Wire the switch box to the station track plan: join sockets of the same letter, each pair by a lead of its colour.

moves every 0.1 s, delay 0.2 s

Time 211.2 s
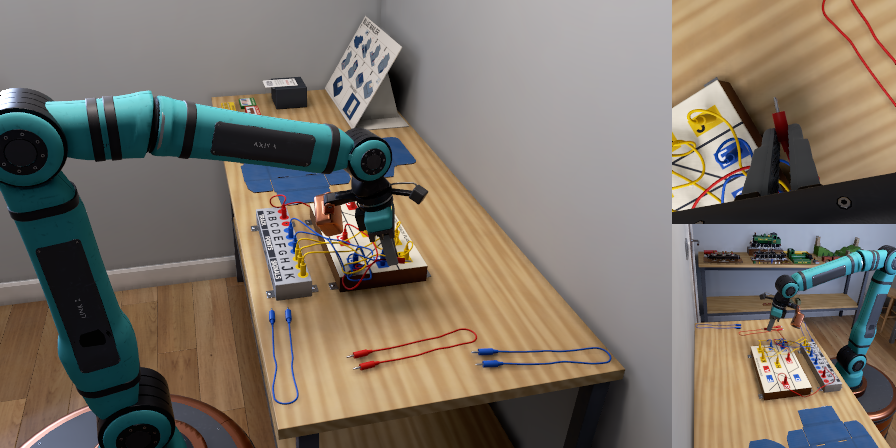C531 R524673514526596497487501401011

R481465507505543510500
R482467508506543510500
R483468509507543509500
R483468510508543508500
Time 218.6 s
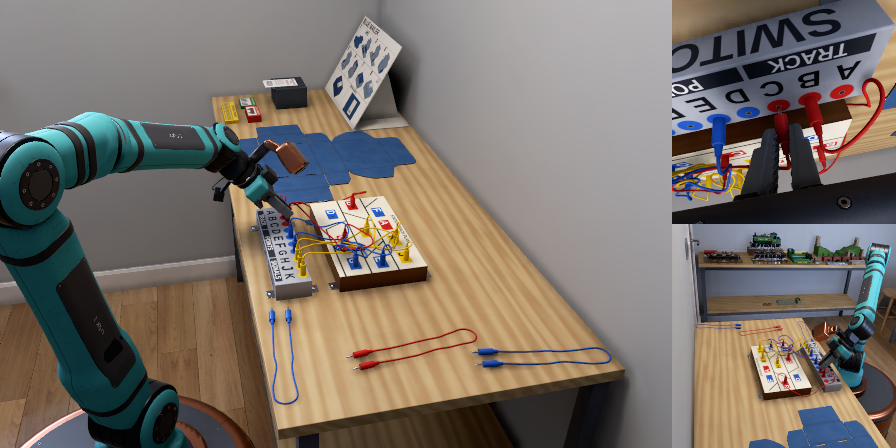C531 R470683574563577515477499597012

R499508499
R499512499
R500515499
R500514499
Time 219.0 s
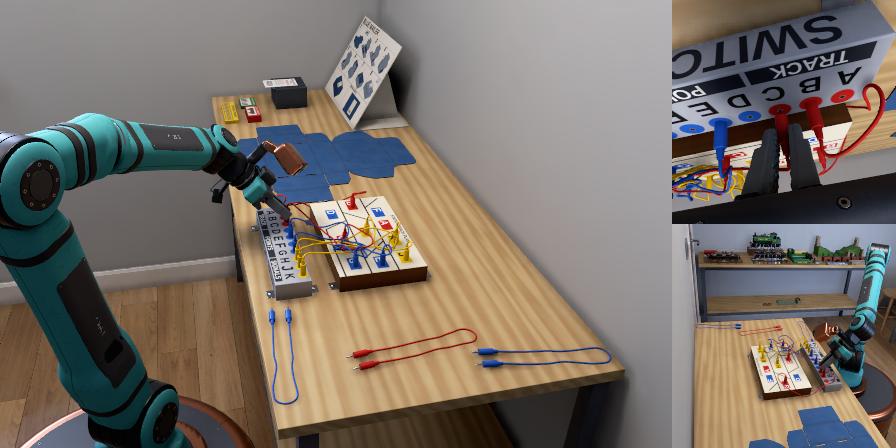C531 R470683574563576515477500597011

R500512499
hold
hold
hold
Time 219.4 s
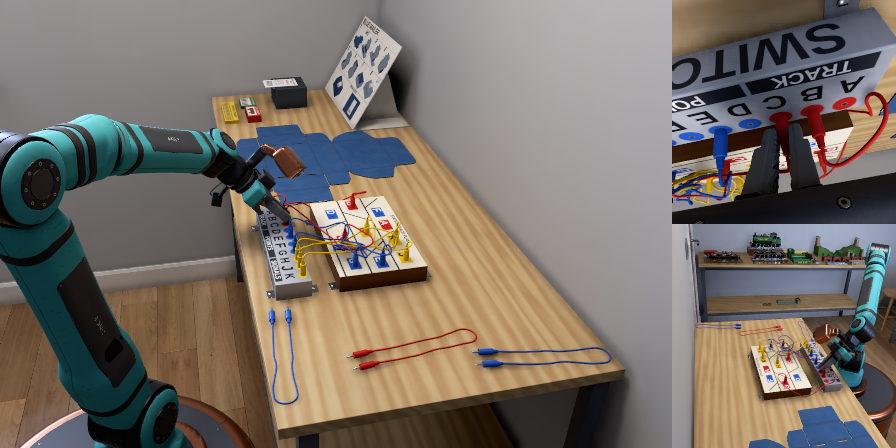C531 R469685574564575516477499597011

R501505499
R501501499499500502510
R501499499499500502507
hold
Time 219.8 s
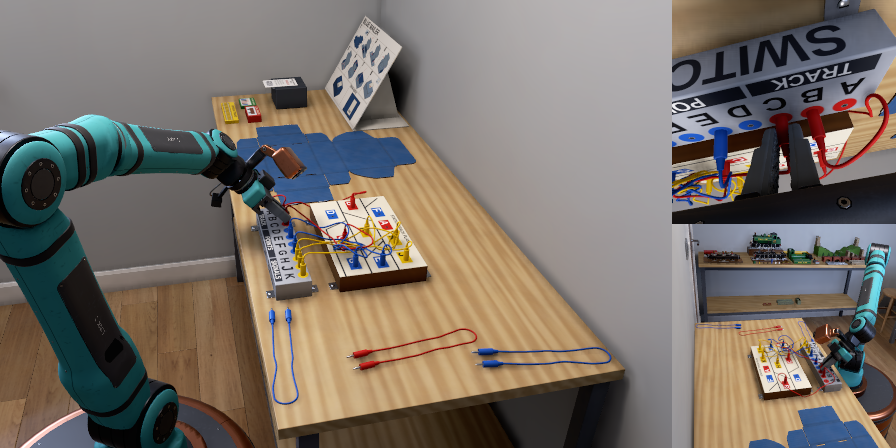C531 R469685574564575516477500597011

hold
R498496499
R494492498
R489486497
